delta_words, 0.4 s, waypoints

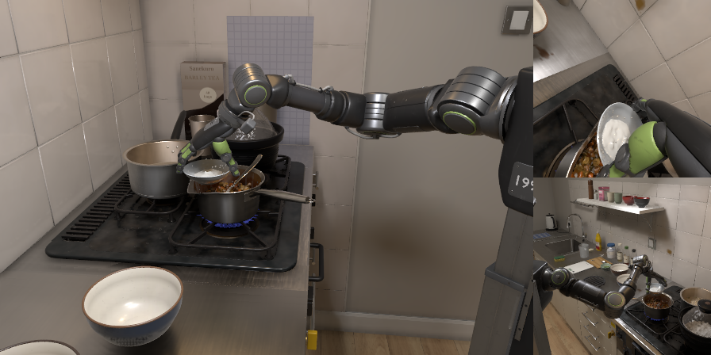R -119 358 900, 10 98 18, -99 8 12, 83, tips 18 -1 114, 25 117 99, 7 117 105, -11 117 100, -30 99 89. Camera 513, 0 38 92, 100 0 0

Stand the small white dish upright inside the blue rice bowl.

R left 4 up 2 near 15t500506501i500496502m500500500r500500500l500500500
